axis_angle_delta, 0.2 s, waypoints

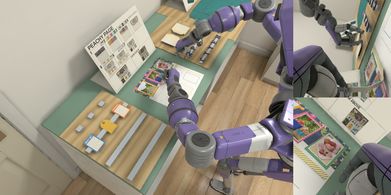R 609 -163 55, -13 -3 -99, 96 24 -14, 10, tips 15 29 125, 16 65 125, 6 44 74, -10 40 66. L 607 64 97, 75 -22 -62, -4 93 -38, 0, tips 15 -42 124, 16 -54 126, 7 -44 68, -10 -41 61. Base. Camera 305 726 947, 30 -48 -82, -85 -53 0

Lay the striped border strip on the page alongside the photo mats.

right position: 0.0 0.0 0.0; gripper: 1.0; thumb: 0.0 0.0 0.0; index: 0.0 0.0 0.0; middle: 0.0 0.0 0.0; ring: 0.0 0.0 0.0
left position: -0.1 2.2 -2.4; rotation: -0.65 -0.74 -0.19 0.1; gripper: 0.0; thumb: 0.1 -0.4 -0.1; index: 0.0 0.6 -0.1; middle: 0.0 0.0 0.0; ring: 0.0 0.0 0.1
base: 0.0 0.0 0.0
